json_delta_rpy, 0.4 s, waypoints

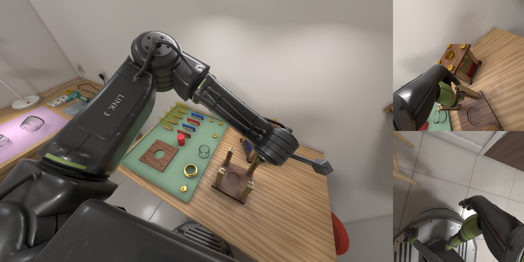R -63 -312 445, 37 52 -77, -37 -67 -64, 96, tips 15 -12 123, 21 106 124, 4 106 125, -13 107 122, -28 104 102. L 400 -111 1009, 2 1 -100, -98 19 -2, 6, tips 16 -31 124, 16 -59 125, 6 -45 63, -10 -42 56, -22 -42 51. Base. Head 19 48. Camera 95 23 1424, 63 22 -74, 32 -95 0

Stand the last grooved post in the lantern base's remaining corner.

{"right": {"position": {"x": -0.1, "y": -0.1, "z": -0.1}, "rotation": {"roll": -0.1, "pitch": 0.0, "yaw": 0.0}, "index": {"index_x": 0.0, "index_y": -0.1, "index_z": 0.0}, "ring": {"ring_x": 0.0, "ring_y": -0.1, "ring_z": 0.0}}, "left": {"position": {"x": 0.5, "y": -0.4, "z": -17.4}, "grip": 0.00, "thumb": {"thumb_x": 4.6, "thumb_y": -33.9, "thumb_z": -15.8}, "index": {"index_x": 6.9, "index_y": 32.2, "index_z": -17.6}, "middle": {"middle_x": -0.1, "middle_y": 0.0, "middle_z": -0.2}, "ring": {"ring_x": -0.1, "ring_y": 0.1, "ring_z": 0.1}, "little": {"little_x": 0.4, "little_y": 0.0, "little_z": -0.1}}}
